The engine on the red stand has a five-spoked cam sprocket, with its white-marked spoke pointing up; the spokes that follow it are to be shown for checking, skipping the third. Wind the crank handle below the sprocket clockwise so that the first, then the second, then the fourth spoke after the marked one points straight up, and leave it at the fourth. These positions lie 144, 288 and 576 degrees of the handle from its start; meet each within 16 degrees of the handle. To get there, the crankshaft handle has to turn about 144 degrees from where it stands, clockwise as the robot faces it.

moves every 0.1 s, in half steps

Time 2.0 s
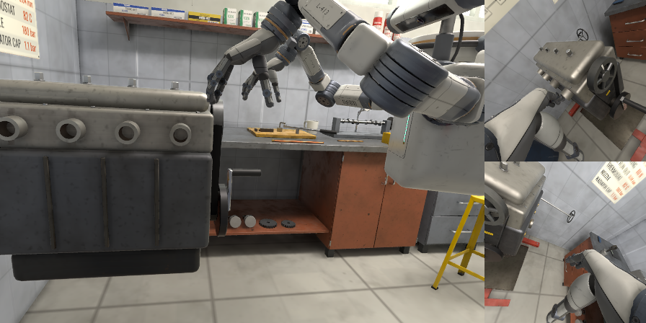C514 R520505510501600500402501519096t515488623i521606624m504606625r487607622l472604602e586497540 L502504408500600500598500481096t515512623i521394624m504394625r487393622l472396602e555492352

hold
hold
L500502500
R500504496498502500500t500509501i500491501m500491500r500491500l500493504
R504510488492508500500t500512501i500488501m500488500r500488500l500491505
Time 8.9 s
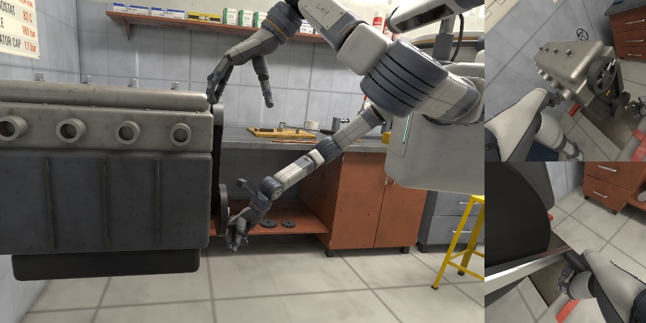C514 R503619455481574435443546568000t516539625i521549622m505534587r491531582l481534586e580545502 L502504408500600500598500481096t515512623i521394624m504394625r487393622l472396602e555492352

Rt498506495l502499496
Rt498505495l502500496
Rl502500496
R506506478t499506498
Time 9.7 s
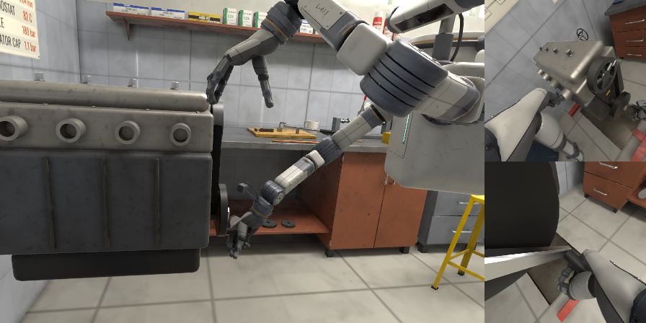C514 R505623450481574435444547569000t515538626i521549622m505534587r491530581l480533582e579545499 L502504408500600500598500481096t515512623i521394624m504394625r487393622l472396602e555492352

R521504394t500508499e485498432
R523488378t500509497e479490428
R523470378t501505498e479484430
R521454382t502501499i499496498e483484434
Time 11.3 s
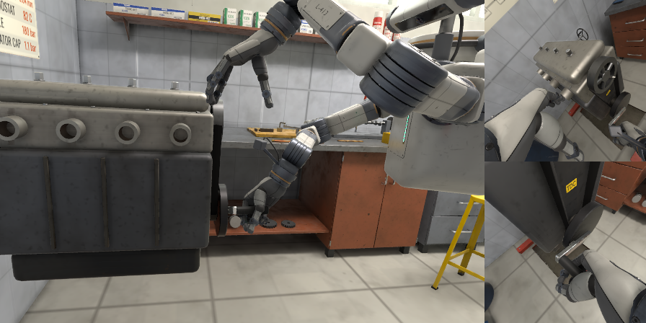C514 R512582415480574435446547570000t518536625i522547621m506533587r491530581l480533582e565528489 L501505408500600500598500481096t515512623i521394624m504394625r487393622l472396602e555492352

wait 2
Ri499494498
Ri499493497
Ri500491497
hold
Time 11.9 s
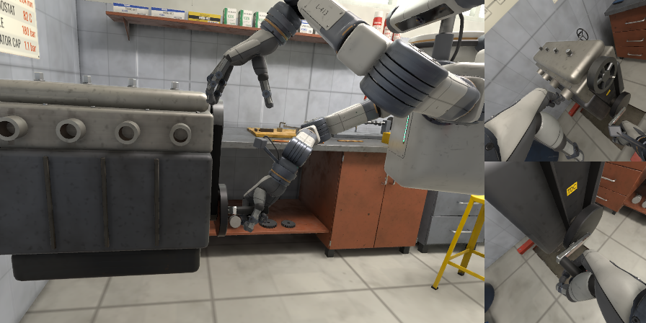C514 R512581416479574436446546570000t518537625i520549622m506533587r491530581l480533582e565528489 L502505408500600500598500481096t515512623i521394624m504394625r487393622l472396602e555492352

hold
Ri500491496
Ri499490496
R500486498i499490495
R500478502
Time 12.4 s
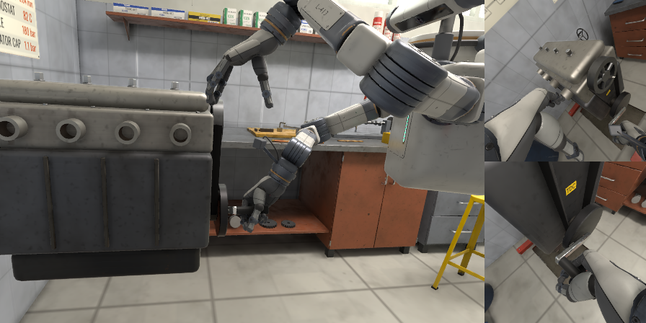C514 R512581416480574436446547570000t518536625i523546621m506533587r491530581l480533582e565528490 L501505408500600500598500481096t515512623i521394624m504394625r487393622l472396602e555492352

R498464510i498490494
R494444526i496492495
R490432544i497494496
R485432568i498495497
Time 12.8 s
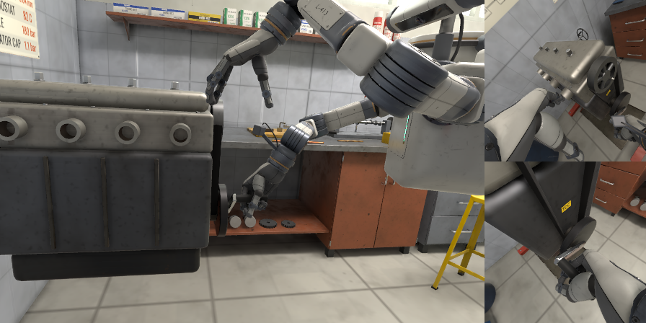C514 R511572422480573435445547569000t518536625i522546620m506533587r491530584l480533582e564525495 L501505407500600500598500481096t515512623i521394624m504394625r487393622l472396602e555492352

R481440592r499500497
R477456608i498496499m500501500r499500497l502500499
R475478620m500502500r499501495l502500498
R473506626504502498500i499497500m500503500r499502497l502500497
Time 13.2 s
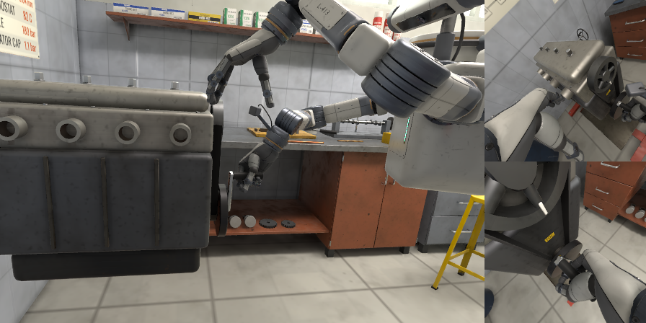C514 R507564439479573436445545570000t518536625i520547621m506533587r491528581l480533581e565519509 L502504407500600500598501481096t515512623i521394624m504394625r487393622l472396602e555492352

R475530628m500504500r499505499l503500499
R479552618i500499499r500506501
R481566608t500507498i501500499m500501497r500503501
R485594596t499515497i501502500m500498496r500499501
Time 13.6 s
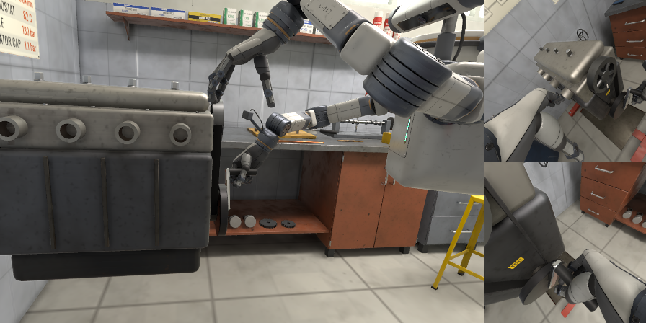C514 R502570460477574436444544570000t519533625i520546621m506536588r491533582l481533581e572519521 L502504407499600500598501481096t515512623i521394624m504394625r487393622l472396602e555492352

R489618578t499520496m500495494r500497500
R496624554t498520495m501494494
R502628534t498521494m500497499l502501500
R506626512i500497499m500501502
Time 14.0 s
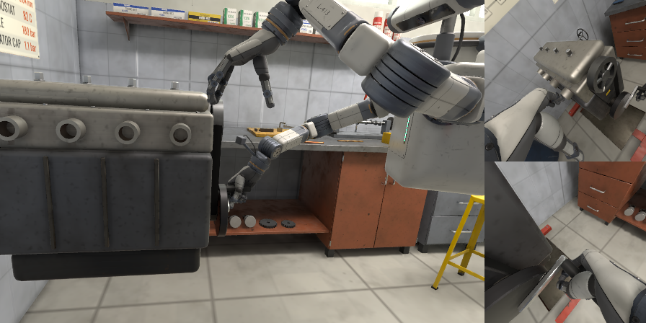C514 R500589468478574436444544570000t519541625i521551623m506531583r491531582l480532581e576527522 L502504408499600500598501481096t515512623i521394624m504394625r487393622l472396602e555492352

R512626496t497515494m500502503
R518622476t497512494m500501503
R522614458t496506495
R527600434t496502495
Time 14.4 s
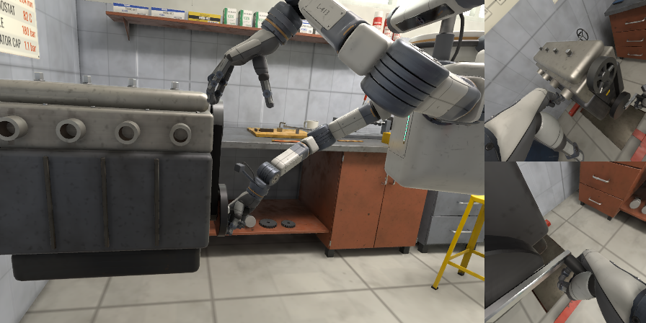C514 R500609464479574437445544570000t517542624i521552623m505532585r491531582l480533581e576536512 L502504408499600500598500481096t515512623i521394624m504394625r487393622l472396602e555492352

R531584412t495500496m500501502
R533562392t495499498
R531538378t495499501
R531512368t500500503r500499500
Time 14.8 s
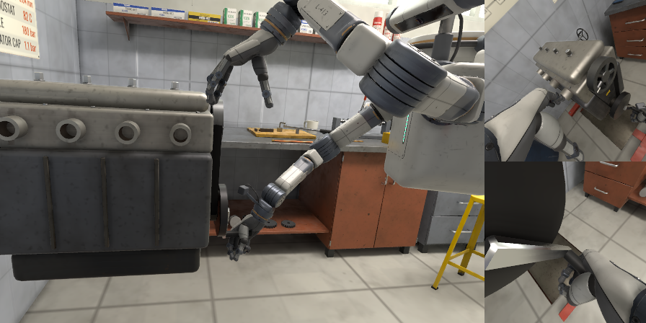C514 R505623446480573434444547568000t514537623i521549622m505533586r491531582l480533581e576543498 L501505408500600500598500481096t515512623i521394624m504394625r487393622l472396602e555492352

R529490364t503501502
R523472382e485490426
R521460398t502502500i500495498e483482440
R515456424i499492496
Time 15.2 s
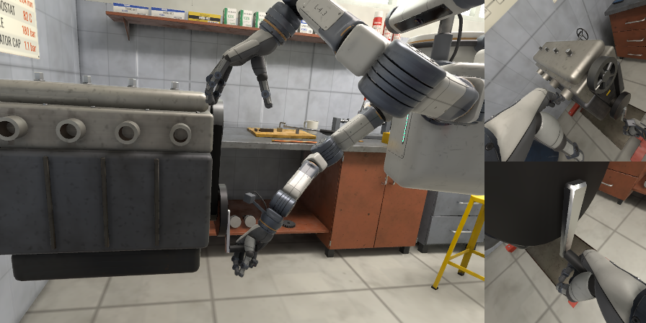C514 R509621428480571433446549568000t517538625i521551623m505533586r491531582l480533581e575543486 L501505408500600500598500481096t515512623i521394624m504394625r487393622l472396602e555492352

R510456446i499489495
Ri499488494
R504464490i500489495
R502468498i500490496
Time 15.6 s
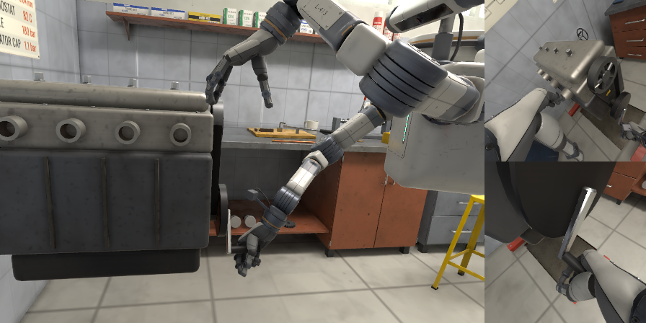C514 R511616423480572434447549569000t518537625i521548621m505533587r491531582l480533581e574542484 L501505408500600500598500481096t515512623i521394624m504394625r487393622l472396602e555492352

R500490490i500491497
Ri499492497
Ri498493497
R502494492t497494499i499511503m500507519r499507519l499509514
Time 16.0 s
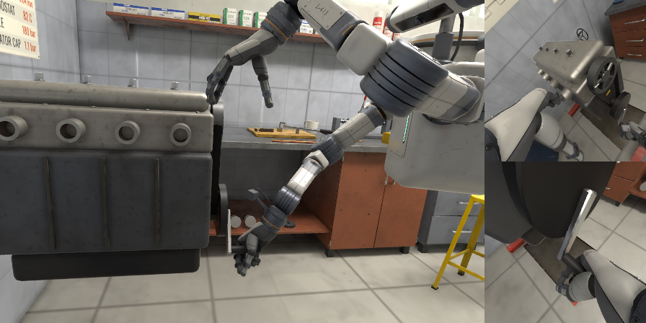C514 R510616423479573435447547570000t518536625i521547621m505533587r491531582l480533581e574542483 L502504408500600500598500481096t515512623i521394624m504394625r487393622l472396602e555492352

R502496502t497482499i499532504m499537536r496543539l492543528
R502502514t498471500i499548501m498553534r495553533l494544526
R512508518t499465500i498551496m499555517r499551516l496551506
R526510516t500471499i500531497m500534504r501534503l500531495
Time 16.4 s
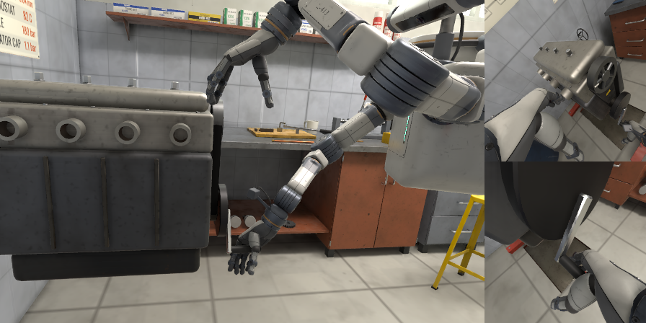C514 R511616425479574436445545570082t515501626i519604623m504592626r487589622l472589609e574542485 L502504408500600500598500481096t515512623i521394624m504394625r487393622l472396602e555492352

R546506512t500480497i502509500m500521499r501521500l501516495
R560504515t500491498i502498502r500511499l500510495
R580504517r500507499l499507496
R592502517m500502500e512502554
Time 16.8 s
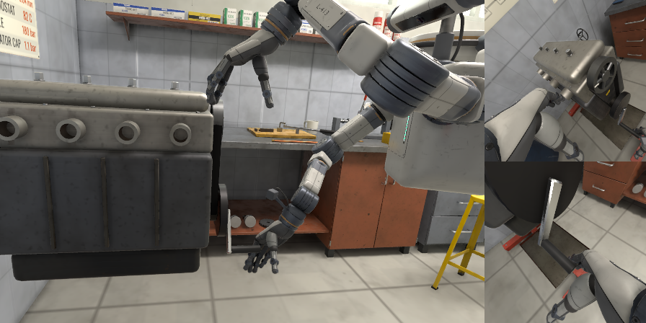C514 R525616428479574437446545571096t515488623i521605625m504606625r488606622l472601604e578545495 L502505408500600500598500481096t515512623i521394624m504394625r487393622l472396602e555492352

R598498517e484472548
R596494519e462448532
R588488521e458442516
R574482519e462448502
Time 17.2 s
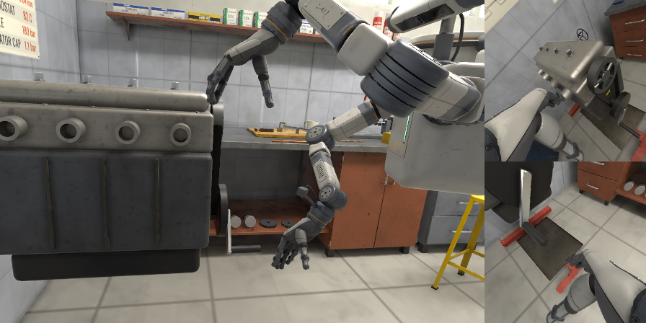C514 R545614432478574436445545571096t515488623i521604625m504607625r488607622l472602604e572537502 L502504408500600500598500481096t515512623i521394624m504394625r487393622l472396602e555492352

R554484512e472462496
R534486508e482474496
R514492504e492486496
hold
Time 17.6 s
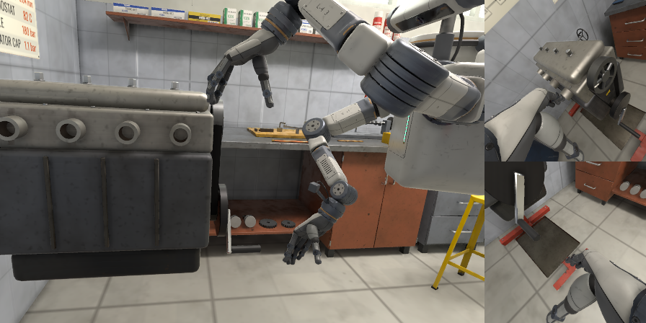C514 R551611433479574436445545571096t515488623i521604625m504607625r488607622l472602604e568531501 L502504408500600500598500481096t515512623i521394624m504394625r487393622l472396602e555492352

hold
hold
hold
hold
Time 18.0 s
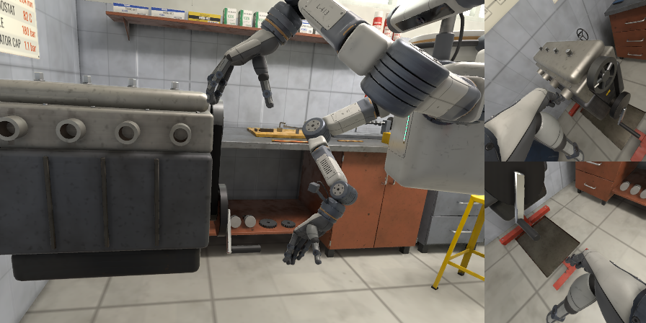C514 R551612433479574436445545571096t515488623i521604625m504607625r488607622l472602604e568531501 L502504408500600500598500481096t515512623i521394624m504394625r487393622l472396602e555492352

hold
hold
hold
hold
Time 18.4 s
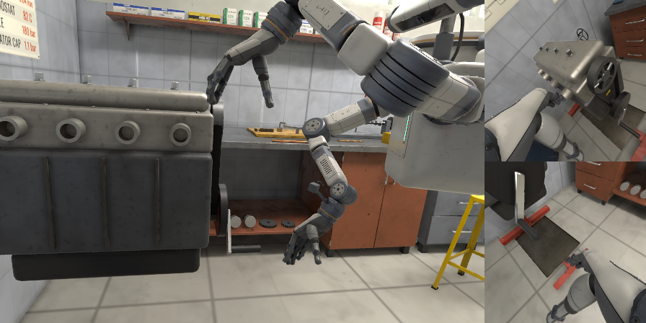C514 R551612433479574436445545571096t515488623i521604625m504607625r488607622l472602604e568531501 L502504408500600500598500481096t515512623i521394624m504394625r487393622l472396602e555492352

done
